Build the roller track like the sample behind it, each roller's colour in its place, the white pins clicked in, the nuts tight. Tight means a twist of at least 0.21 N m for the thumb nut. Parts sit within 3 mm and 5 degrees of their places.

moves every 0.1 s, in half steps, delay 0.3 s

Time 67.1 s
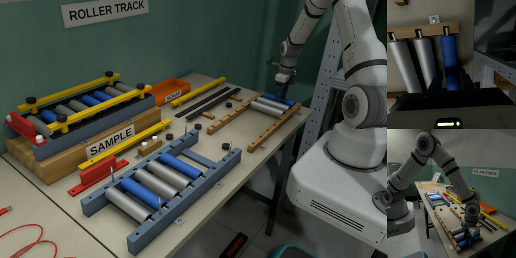C532 R603650560500600500562500579042e610519501

hold
R500500500500500500482
hold
hold
hold
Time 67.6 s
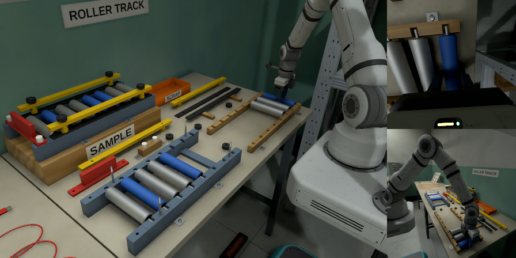C532 R603653560500600501562499579042e609522503

hold
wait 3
R500466500
R498430496
R489396483
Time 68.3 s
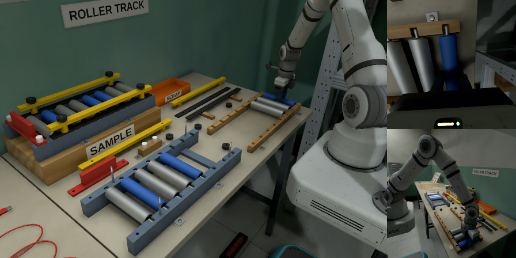C532 R603653560500600501562499579033e609522503

R475388466
R452400442
R435426419
R426456402
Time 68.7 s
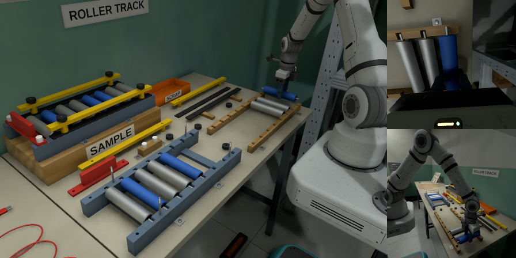C532 R602642559500600501562499579033e610515496

R420476396
R416490393
R416496393
R416500393
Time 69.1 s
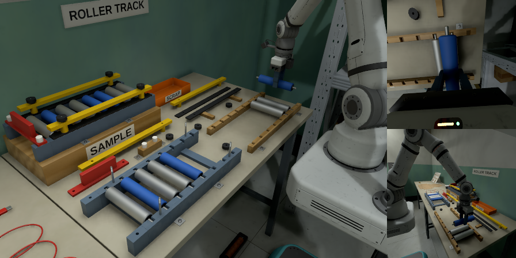C532 R590626545501600501562498579033e606503479

R418500392
R416500393
R416502393
R416502393
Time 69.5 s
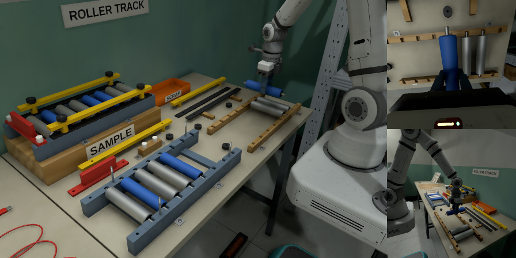C532 R573625524501600501562498579033e600498467

R416502393
R414500392
R414500392
R415500391
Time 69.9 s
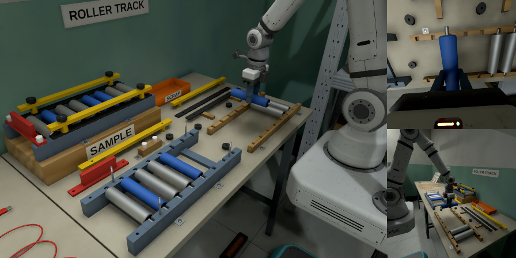C532 R555625503501600502562498579033e595496457

R416500393
R416500393
R414502392
R414504392
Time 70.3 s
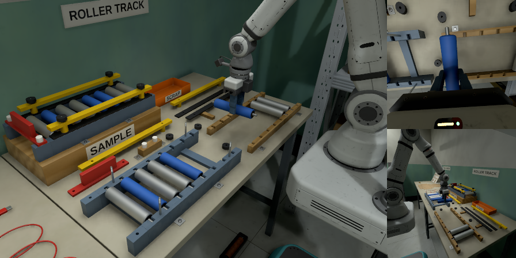C532 R538625482501600502562498579033e588496449

R415508394
R419522398
R427540408
R445560432
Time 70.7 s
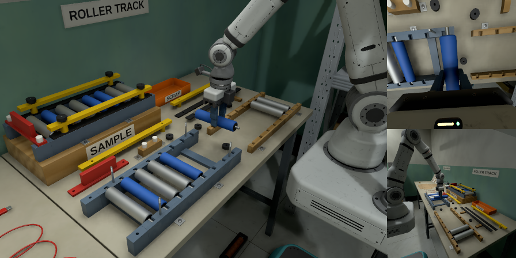C532 R521625461500600502562499579033e580498441

R465568457
R485558481
R494540494
R500520500
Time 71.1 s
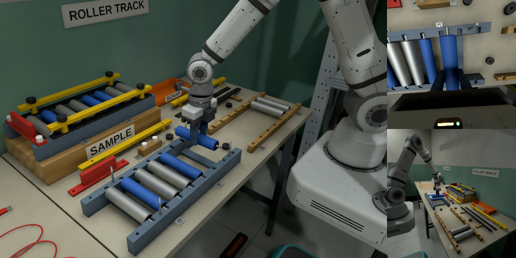C532 R506632443500600501562499579033e567504435

R500508500
hold
hold
hold
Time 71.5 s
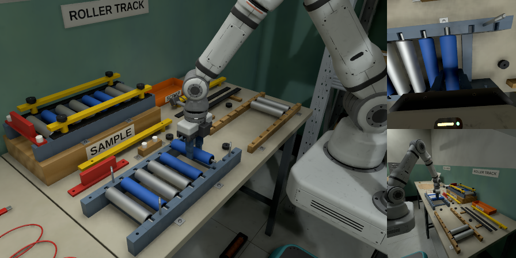C532 R504641441500600501562499579033e560508435

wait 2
R500492500501500502500
R500486500502500504500
R500490500505500504500
R500500500506500506500
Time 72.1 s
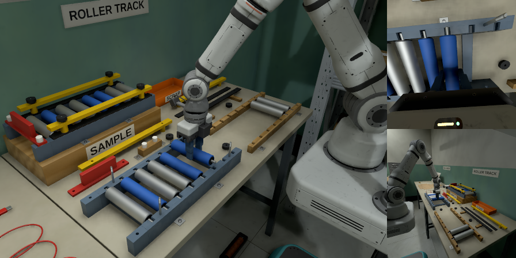C532 R504641441500600501562499579033e559509435

hold
hold
hold
hold
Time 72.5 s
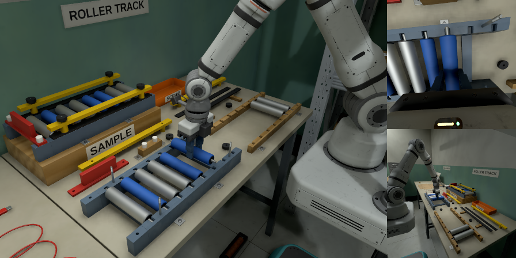C532 R504640441496600504562499579033e561507434

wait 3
R500512500
R500524500
R500528500500498500500
R500526500
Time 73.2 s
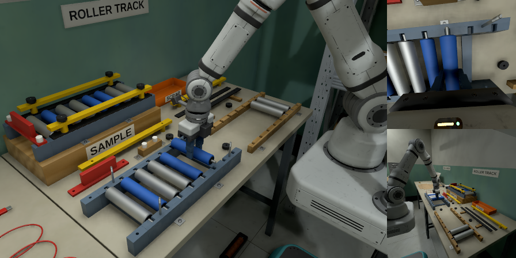C532 R504640441496600504562499579033e561507434

R500520500
R500516500
R500508500
hold
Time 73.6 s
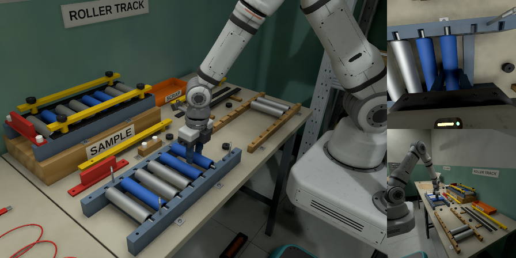C532 R504646441496600504561499579033e558510434

hold
R500500500500500500510
R500500500500500500509
hold
hold
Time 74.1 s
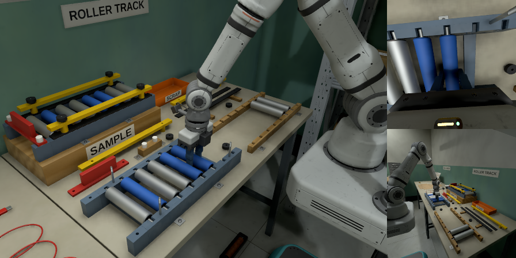C532 R504647441496600504561499579033e556511434

hold
hold
R501468502
R506438506
R528428535
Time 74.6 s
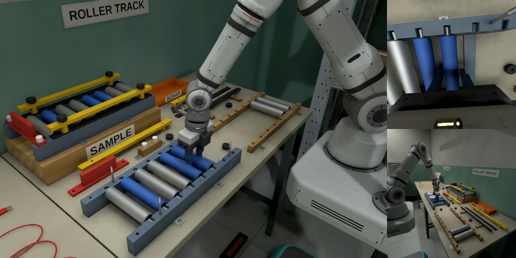C532 R504647441496600504561499579042e556511434

R555446568
R572472593499500498500
R578490601
R582498603499500498500
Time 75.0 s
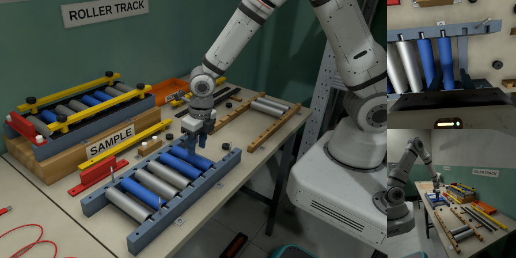C532 R507637445496600504561499579042e563506435

R583500605
R583500605499502498500
R582500603
R582500603501500497500
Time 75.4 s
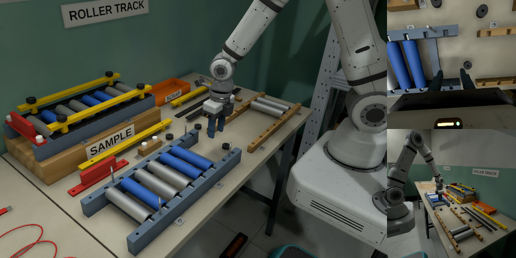C532 R524634465497600503561500579042e574500444

R583500605501500497500
R583500605
R583500605
R583500605501500497500
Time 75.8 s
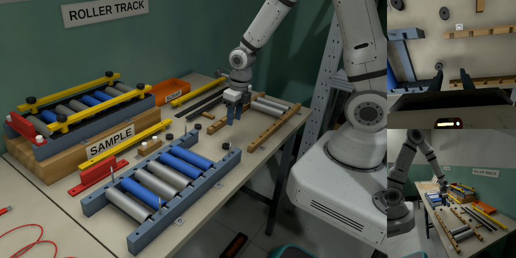C532 R541634485498600502561500579042e583499453

R583502605
R581502606
R581500606499500498500
R579500603
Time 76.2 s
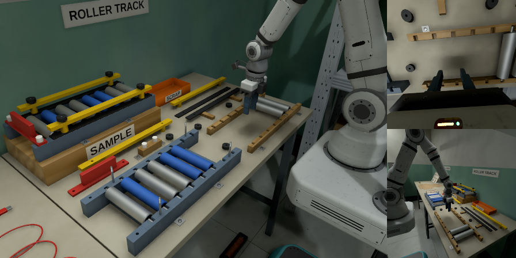C532 R558634505498600501562500579042e590499463

R576502597
R567506584501500497500
R555510570
R534518545
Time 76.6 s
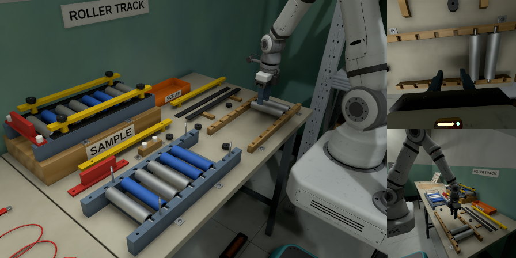C532 R575634526499600500562501579042e597501473

R518522524
hold
R501504502
hold
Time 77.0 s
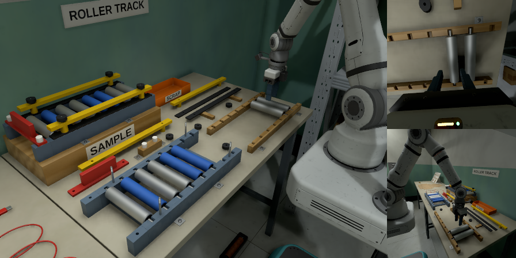C532 R585637537500600500562500579042e602505482

hold
hold
R500500500
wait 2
R500526500
R500550500
R498566501
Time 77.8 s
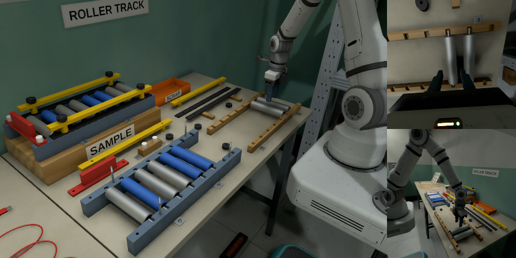C532 R585638538500600501562499579042e602506483

R499560503
R500546500
R500530500
R500516500
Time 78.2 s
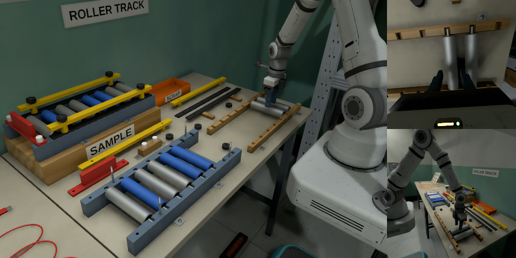C532 R585646538500600500562500579042e600510489

hold
hold
hold
R500498500500500500482
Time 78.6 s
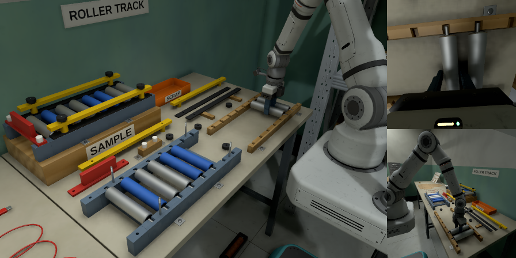C532 R585653538500600500562500579042e599515493

hold
hold
hold
hold
hold
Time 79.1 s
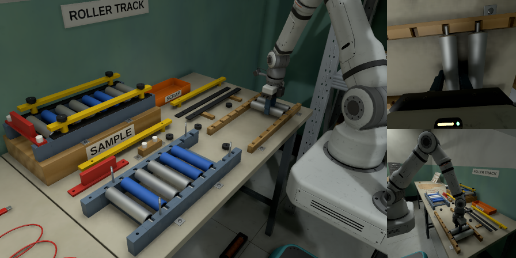C532 R585653538500600500562500579033e599515493

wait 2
R500464500
R499426498
R491388487
R478378469
R457386446
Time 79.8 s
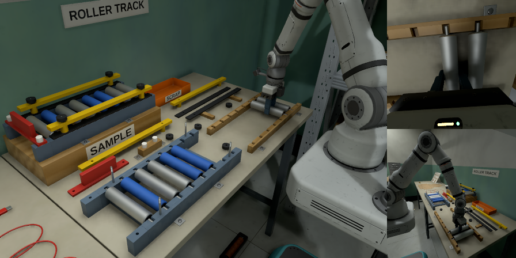C532 R585652538500600500562500579033e599514492

R440406423
R426434406
R418456397
R414478392
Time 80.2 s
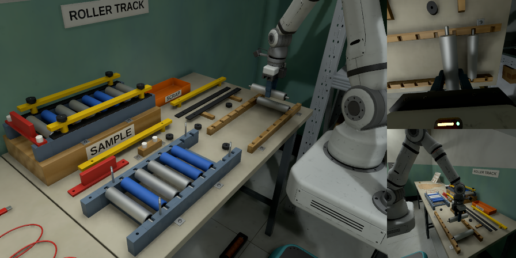C532 R581629533500600501562499579033e602501475

R412488389
R412496389
R412498389
R412502389
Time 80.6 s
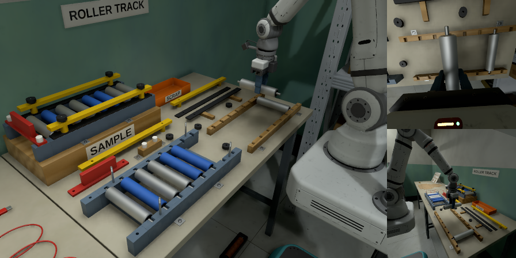C532 R564619513501600501562499579033e600495458

R412502389
R411502387
R411502387
R412510389
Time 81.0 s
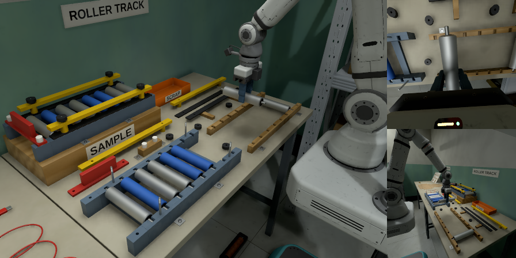C532 R546618492500600501562499579033e595494449

R414522392
R418546401
R429566411
R450582438
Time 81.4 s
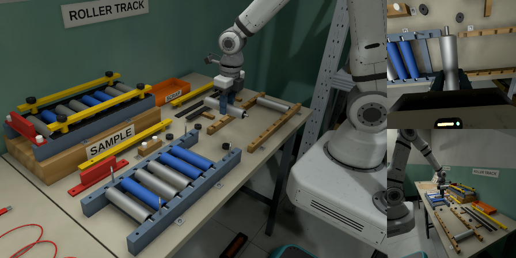C532 R528619470500600501562499579033e587495443

R471582463
R487566484
R495544496
R500522500
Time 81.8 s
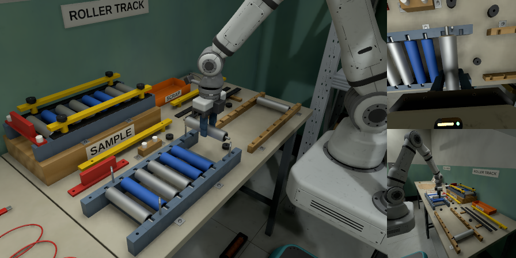C532 R514631453500600501562499579033e572501439

hold
R500500500
hold
hold
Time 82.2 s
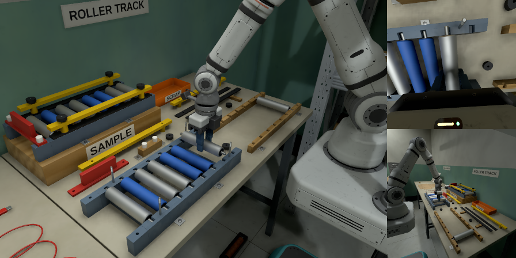C532 R512641451500600500562500579033e564506440

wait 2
R500510500
R500522500
R500528500
R500526500
R500520500
R500516500
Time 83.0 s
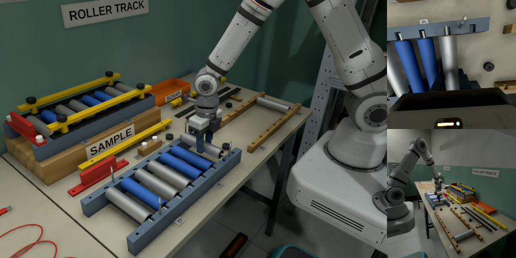C532 R512643451500600500562500579033e562507440

R500508500
hold
hold
hold
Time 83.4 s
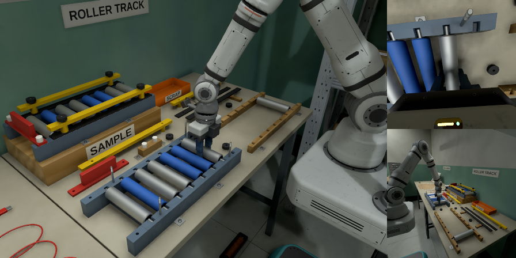C532 R512648451500600500562500579033e559510441

R500500500500500500510
R500500500500500500509
hold
hold
hold
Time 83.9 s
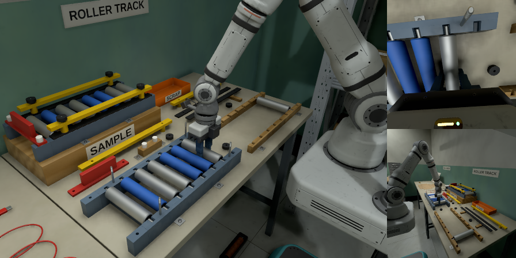C532 R512648451500600500562500579033e558510441

hold
R500466500
R506436506
R528424535
R554442569
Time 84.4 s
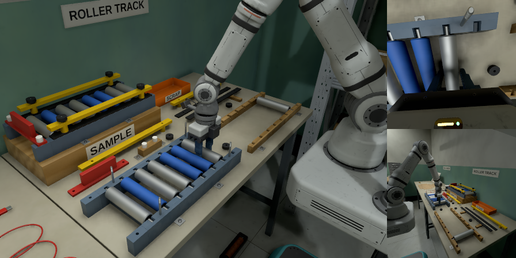C532 R512648451500600500562500579042e558510441

R572468593
R579488603
R582498603
R583500605
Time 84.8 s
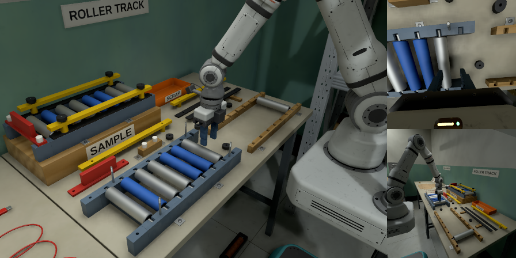C532 R517636458499600500562500579042e570503442

R584500604
R584500607
R584500607
R584502607
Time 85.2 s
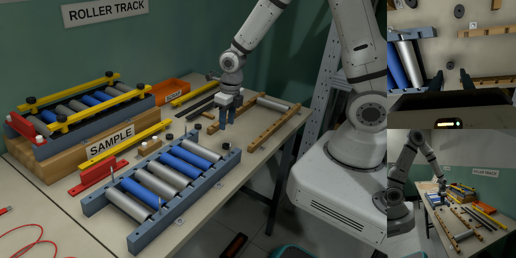C532 R534634478499600500562500579042e580499451

R583502605
R583502605
R584500607
R584500607
